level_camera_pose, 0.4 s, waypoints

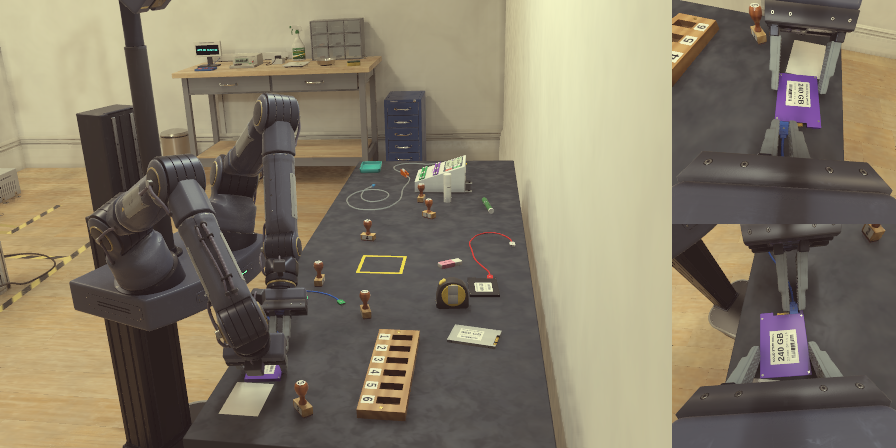R -183 717 1219, 3 77 64, 100 0 -5, 69. L -158 718 1299, -3 69 -73, -100 0 5, 13. Base. Camera 733, -2 33 94, 100 6 0
R454679555503577564600500495069 L460679575497569427400500505013 B500500500

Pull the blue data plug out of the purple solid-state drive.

R454679554503576564600500494059 L461680580496569428400500505000 B500501500
